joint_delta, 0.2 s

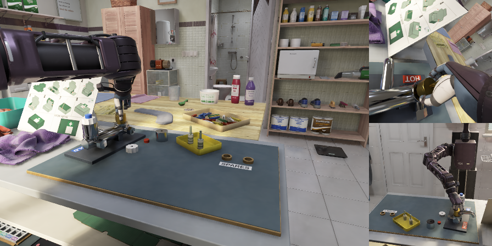R joints 90 22 -104 62 97 -40 0, 650 -36 912, 0 1 -100, 77 64 0, 37, tips 13 14 105, 20 63 106, 5 63 106, -8 34 55, -18 33 50. Torso joints 639. Base. Camera -88 -573 1155, 90 32 -30, 34 -94 -1

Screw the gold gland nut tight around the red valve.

R543487414553378523784483t502529491i499486496m500487495r500500498l500500498 T503 B500500500
